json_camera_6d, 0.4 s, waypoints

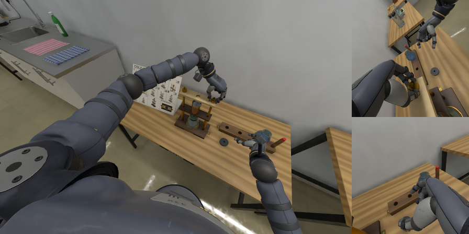R 347 104 598, -24 -20 95, 95 -24 18, 46, tips 15 5 124, 15 88 126, 6 44 74, -10 40 66, -22 39 60. L 198 -92 612, 2 59 81, -93 -29 23, 15, tips 21 -31 124, 25 -63 126, 5 -59 125, -10 -43 56, -22 -42 51. Base. Camera 1453, 0 -60 -80
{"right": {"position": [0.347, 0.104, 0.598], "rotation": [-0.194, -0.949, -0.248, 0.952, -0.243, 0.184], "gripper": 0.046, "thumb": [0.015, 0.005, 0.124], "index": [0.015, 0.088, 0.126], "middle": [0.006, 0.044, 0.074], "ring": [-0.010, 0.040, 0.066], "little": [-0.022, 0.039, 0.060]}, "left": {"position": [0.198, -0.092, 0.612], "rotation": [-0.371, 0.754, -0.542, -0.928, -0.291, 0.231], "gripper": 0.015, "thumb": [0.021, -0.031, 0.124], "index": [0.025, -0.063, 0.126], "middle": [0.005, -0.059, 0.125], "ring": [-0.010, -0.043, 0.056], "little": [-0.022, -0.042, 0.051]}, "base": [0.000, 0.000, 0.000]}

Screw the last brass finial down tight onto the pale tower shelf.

{"right": {"position": [0.400, 0.106, 0.609], "rotation": [-0.089, -0.972, -0.218, 0.991, -0.109, 0.078], "gripper": 0.046, "thumb": [0.015, 0.005, 0.124], "index": [0.016, 0.088, 0.126], "middle": [0.006, 0.044, 0.073], "ring": [-0.010, 0.040, 0.066], "little": [-0.021, 0.039, 0.060]}, "left": {"position": [0.197, -0.091, 0.610], "rotation": [-0.379, 0.750, -0.542, -0.925, -0.302, 0.229], "gripper": 0.021, "thumb": [0.021, -0.027, 0.124], "index": [0.024, -0.067, 0.126], "middle": [0.004, -0.063, 0.125], "ring": [-0.010, -0.043, 0.056], "little": [-0.022, -0.041, 0.051]}, "base": [0.000, 0.000, 0.000]}
